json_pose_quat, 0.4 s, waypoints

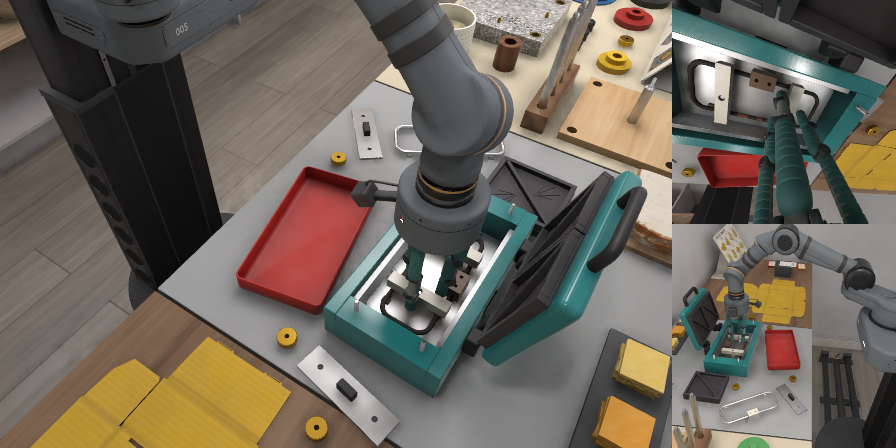R 635 -113 47, 0 1 -100, 85 -52 0, 40. Base. Camera 748 -508 647, -35 54 -77, 84 55 1
{"arm": {"position": [0.635, -0.113, 0.047], "rotation": [0.003, -0.873, -0.488, -0.002], "gripper": 0.040}, "base": [0.000, 0.000, 0.000]}

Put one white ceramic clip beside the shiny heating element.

{"arm": {"gripper": 0.020}}
